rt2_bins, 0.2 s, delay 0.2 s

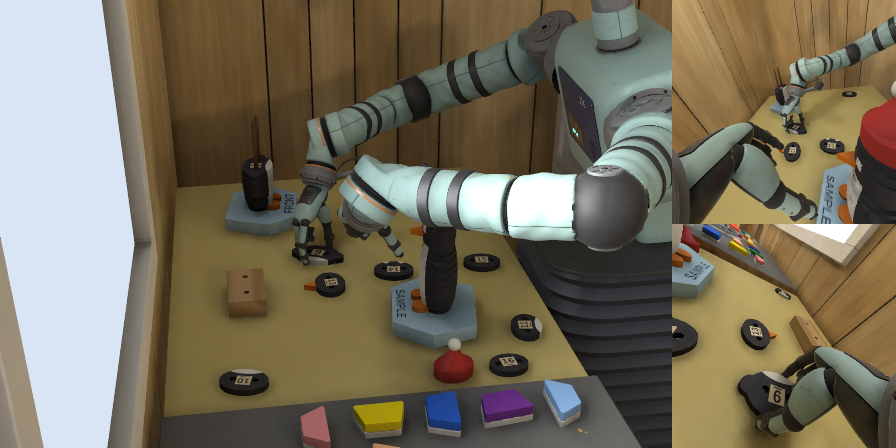R 567 -38 12, -13 12 -98, 67 74 0, 35, tips 13 6 105, 13 70 106, 6 37 60. L 491 197 152, -39 -32 -87, -64 77 0, 50, tips 13 3 104, 13 -82 105, 5 -37 62. Base. Camera 625 1424 805, -6 -89 -45, -100 8 -2

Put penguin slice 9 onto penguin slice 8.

0 127 127 137 128 128 132 193 128 128 128 128 128 128 128 128 127 128 128 128 128 128 128 96 128 128 128 128 128 128 128 128 128 128 128 128
